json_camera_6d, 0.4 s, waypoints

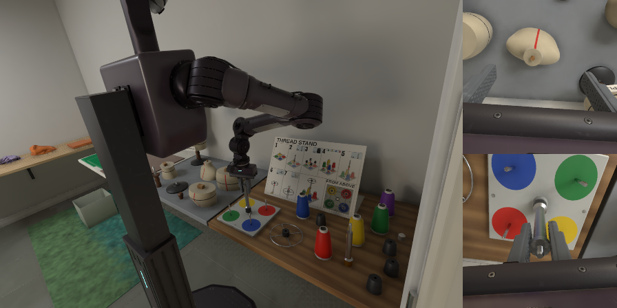R 62 157 978, 14 92 37, -88 -5 47, 21. L -221 -113 1339, 14 92 36, -72 -15 67, 110. Base. Camera 645, -14 -92 -37
{"right": {"position": [0.062, 0.157, 0.978], "rotation": [-0.449, 0.389, -0.805, -0.882, -0.049, 0.468], "gripper": 0.021}, "left": {"position": [-0.221, -0.113, 1.339], "rotation": [-0.677, 0.359, -0.643, -0.722, -0.155, 0.674], "gripper": 0.110}, "base": [0.000, 0.000, 0.000]}

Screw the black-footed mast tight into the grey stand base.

{"right": {"position": [0.063, 0.158, 0.978], "rotation": [-0.446, 0.389, -0.806, -0.883, -0.047, 0.466], "gripper": 0.032}, "left": {"position": [-0.221, -0.113, 1.338], "rotation": [-0.677, 0.359, -0.643, -0.722, -0.154, 0.675], "gripper": 0.110}, "base": [0.000, 0.000, 0.000]}
